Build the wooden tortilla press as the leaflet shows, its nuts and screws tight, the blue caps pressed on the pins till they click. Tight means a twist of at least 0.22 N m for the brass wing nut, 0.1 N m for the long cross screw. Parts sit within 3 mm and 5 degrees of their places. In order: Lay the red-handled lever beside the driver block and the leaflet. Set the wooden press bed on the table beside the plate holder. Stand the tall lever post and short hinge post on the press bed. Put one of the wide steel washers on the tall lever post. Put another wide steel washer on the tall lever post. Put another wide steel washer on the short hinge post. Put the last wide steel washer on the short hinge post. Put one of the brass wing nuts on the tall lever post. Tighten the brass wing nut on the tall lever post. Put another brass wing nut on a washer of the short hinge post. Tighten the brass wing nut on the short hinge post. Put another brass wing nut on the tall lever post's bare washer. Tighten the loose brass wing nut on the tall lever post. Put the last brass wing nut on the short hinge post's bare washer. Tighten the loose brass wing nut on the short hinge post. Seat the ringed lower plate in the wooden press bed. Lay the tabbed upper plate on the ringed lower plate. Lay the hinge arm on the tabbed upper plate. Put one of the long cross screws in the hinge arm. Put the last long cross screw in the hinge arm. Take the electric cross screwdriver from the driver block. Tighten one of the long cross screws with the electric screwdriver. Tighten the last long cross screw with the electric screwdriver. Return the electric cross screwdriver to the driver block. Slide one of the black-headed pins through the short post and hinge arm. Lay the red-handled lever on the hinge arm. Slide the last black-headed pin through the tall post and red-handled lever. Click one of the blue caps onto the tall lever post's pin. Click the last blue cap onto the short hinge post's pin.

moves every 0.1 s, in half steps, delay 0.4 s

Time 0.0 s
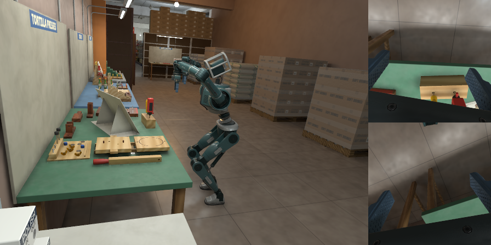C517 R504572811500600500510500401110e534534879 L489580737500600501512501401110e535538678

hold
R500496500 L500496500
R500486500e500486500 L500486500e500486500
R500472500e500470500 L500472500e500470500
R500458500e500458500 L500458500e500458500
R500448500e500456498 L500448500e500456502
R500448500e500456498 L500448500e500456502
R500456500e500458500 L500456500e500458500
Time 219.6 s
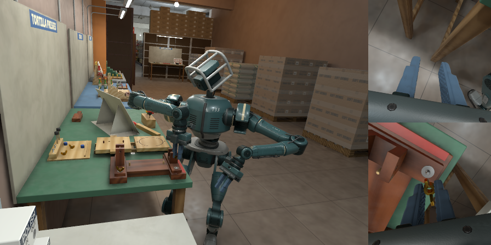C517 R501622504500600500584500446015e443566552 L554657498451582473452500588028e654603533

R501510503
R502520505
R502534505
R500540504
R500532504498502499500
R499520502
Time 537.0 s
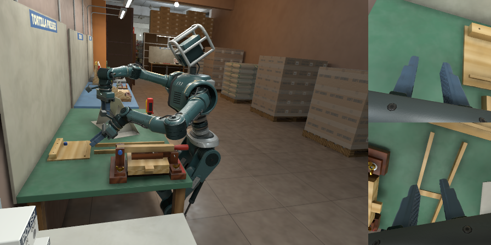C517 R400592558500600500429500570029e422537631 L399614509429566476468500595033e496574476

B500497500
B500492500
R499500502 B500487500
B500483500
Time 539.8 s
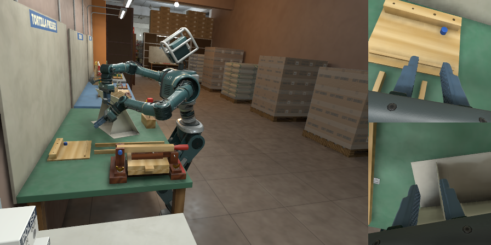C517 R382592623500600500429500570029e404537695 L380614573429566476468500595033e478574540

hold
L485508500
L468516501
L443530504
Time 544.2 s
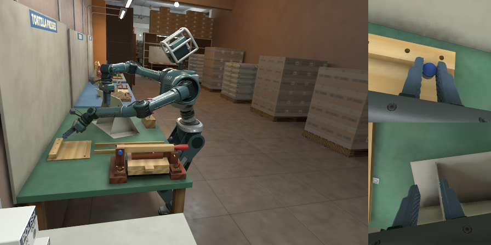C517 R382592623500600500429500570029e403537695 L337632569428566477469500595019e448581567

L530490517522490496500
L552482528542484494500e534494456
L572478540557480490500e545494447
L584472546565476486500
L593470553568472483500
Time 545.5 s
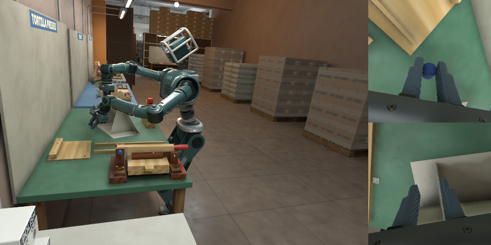C517 R382592623500600500429500570029e403537695 L372620589448583520430445545019e469581548

L590466548546470449500
L584468546541472452500
L563474535530480461500
L541482523520488475500
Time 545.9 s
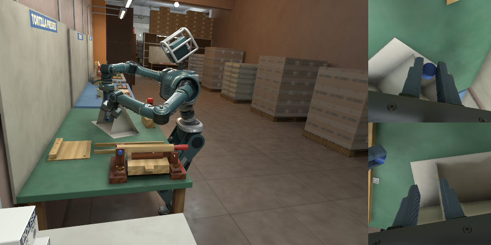C517 R382592623500600500429500570029e403537695 L392613600465583544409459504019e477580543

L520492510510494486500
L507498504
hold
hold
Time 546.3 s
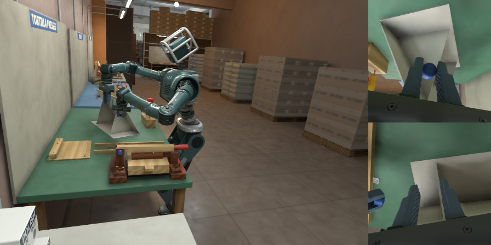C517 R382592623500600500429500570029e403537695 L409606609481577561403493478019e484579540

hold
B499502500
B498505500
B496508500
B494511500
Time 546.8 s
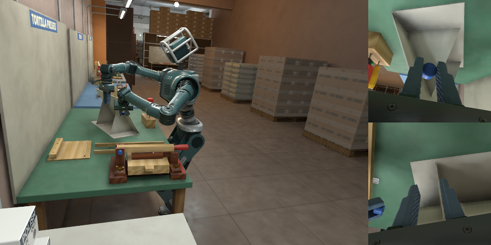C517 R382592623500600500429500570029e403537695 L412605611484575564403500475019e485579540

B492514500
B491517500
B489520500
B488523500
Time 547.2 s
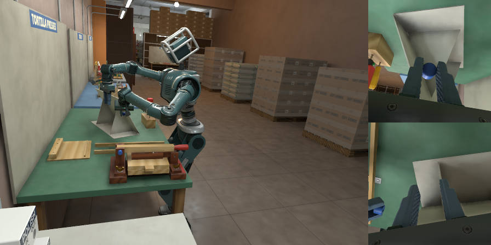C517 R384592621500600500429500570029e405537694 L413605609484575564403500475019e486579538

B487526500
B485528499
B484530499
B483532500
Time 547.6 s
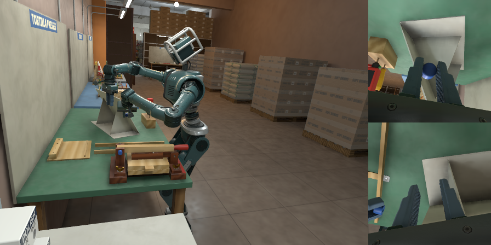C517 R390592614500600500429500570029e410537688 L420605603484575564403500475019e492579532

B482534500
B481536500
B481537500
B480538500
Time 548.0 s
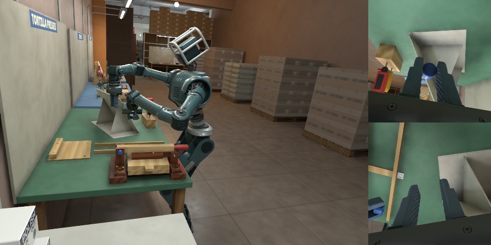C517 R399592605500600500429500570029e420537679 L429605593484575564403500475019e501579523

B479539499
B479540499
B479540500
B479539500
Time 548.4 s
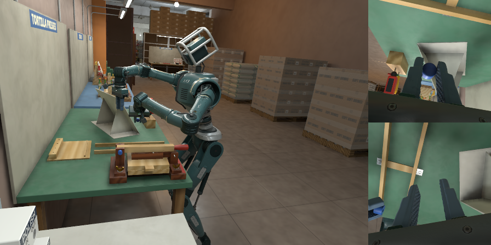C517 R412592592500600500429500570029e432537666 L441605580484575564403500475019e513579510

B479539500
B479539500
B480539500
B480538499
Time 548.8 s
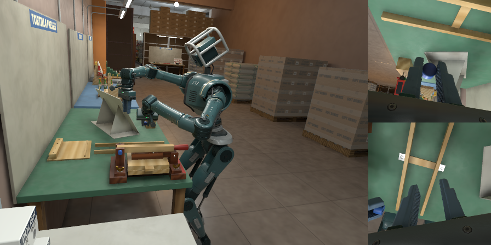C517 R425592578500600500429500570029e445537653 L455605566484575564403500475019e526579497

B481535499
B482534500
B483533500
B484531500
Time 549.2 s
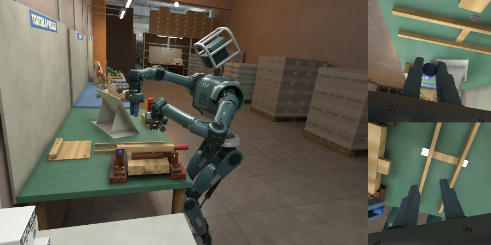C517 R438592565500600500429500570029e459537639 L468605553484575564403500475019e539579483

B485529500
B486526500
B487524500
B489521500
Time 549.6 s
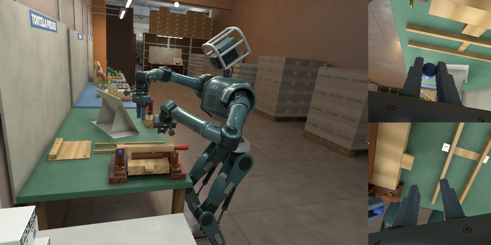C517 R450592553500600500429500571029e470537627 L480605541484575564403500475019e551579471

B490518499
B492515499
B494512500
B495509500
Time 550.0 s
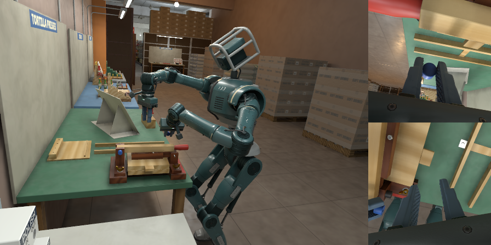C517 R459592544500600500429500571029e479537617 L488605532484575564403500475019e560579462

B497505500
B499503500
B500505500
B500511500
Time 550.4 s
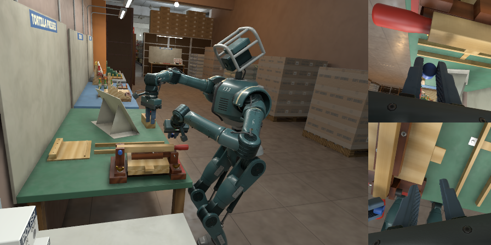C517 R463592539500600500429500571029e485537612 L493605527484575564403500475019e565579456

B500520501
B500527501
B500530501
B500530500
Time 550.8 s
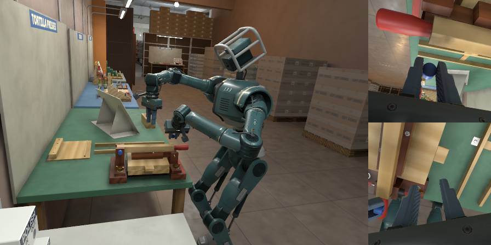C517 R464592538500600500429500571029e486537610 L494605526484575564403500475019e566579454

B500527500
B500521500
B500513501
hold
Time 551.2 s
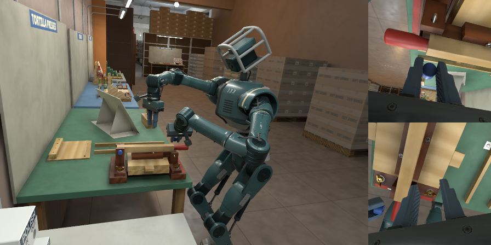C517 R468592526500600500429500570029e489537600 L497605514484575564403500475019e569579445

hold
R505506506492492500470 L501514504 B500500500
R512514510480484498500 L502530507
R520524518466472496500 L504552507
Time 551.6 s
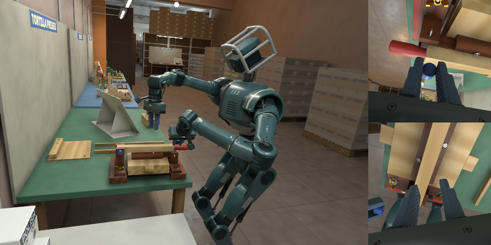C517 R470592518500600500429500570029e491537591 L500605506484575564403500475019e572579436

R526530526453462497500 L503564509502498501500
R532534532444458498500 L502558507
R536536534439456501500 L500542500
R536534534436456506500 L499520498
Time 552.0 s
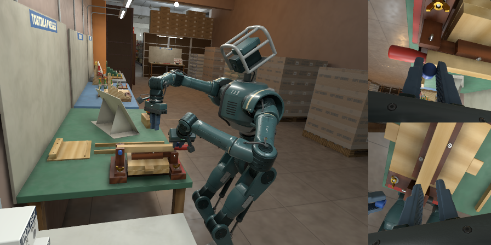C517 R472594520501600490423507564015e490538596 L500609507484575564403500475019e573580436

R535534535435458510500 L498506499
R535532535435462516500
R535532535434466518500
R533532535436470521500
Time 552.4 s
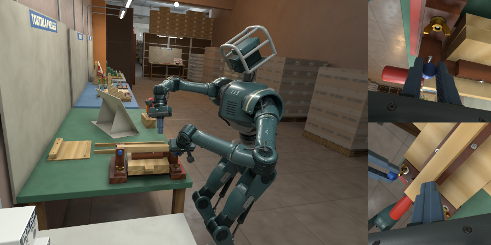C517 R479602527511587452408527529000e486550624 L501620508483574565403501474019e575584436

R528532533439476522500
R523540528451482519500
R518552524462488516500
R511552514476492510500
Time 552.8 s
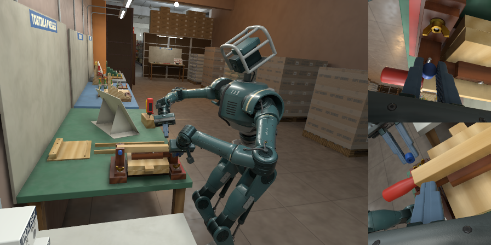C517 R486608534519557420402520491000e495571649 L500620508483574565403500474019e575585437

R505544504
R502526499498498501500
hold
hold
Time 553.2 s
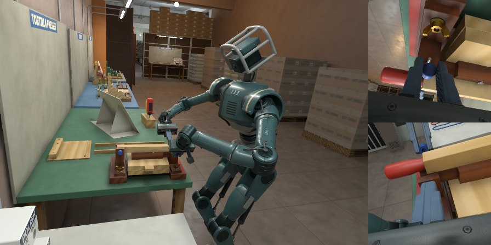C517 R491618540523531408403502476000e508589659 L500620508483574565403500474019e575585437

hold
R500502500
R501506496
R502508494
R502510492
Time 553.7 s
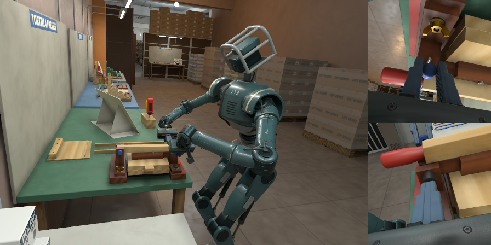C517 R491622540524529407403500475000e511594658 L500620508483574565403500474019e575585437

R502510492
R502510494
R502508494
R502508494500502500500
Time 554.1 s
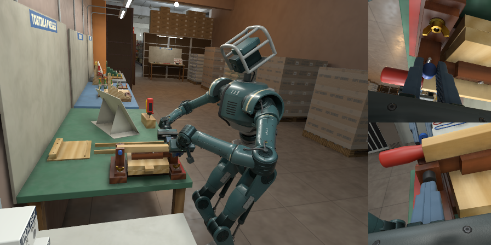C517 R492624540524529407403500475000e511594657 L500620508483574565403500474019e575585437

R502510492
R504508493
R503504490
R501502490
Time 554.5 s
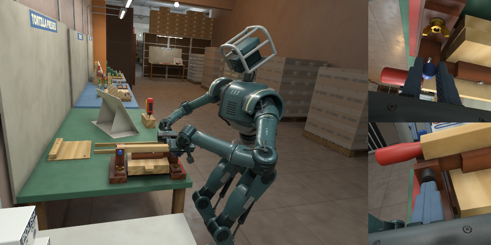C517 R492626538524529407403500475000e511596656 L500620508483574565403500474019e575585437

R501500488
R503500488
R500500500
hold
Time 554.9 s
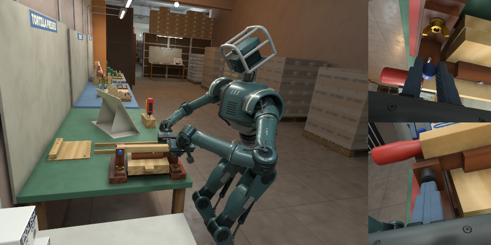C517 R493627536523529407403500476000e511597655 L500620508483574565403500474019e575585437

hold
hold
hold
hold
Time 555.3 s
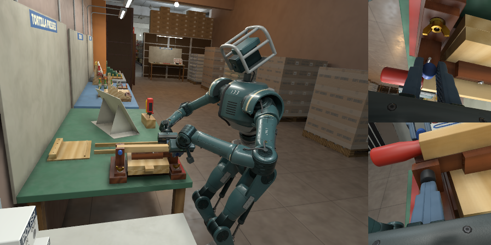C517 R493627536523529407403500476000e511597654 L500620508483574565403500474019e575585437

L500508500
L499516502
L499526504498500499500
L498530506
L498522508
L498512506
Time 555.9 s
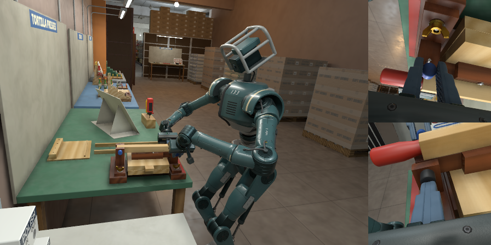C517 R493627536523529407403500476000e511597654 L500621508483574565403500474019e575585437

hold
L499502502
hold
hold
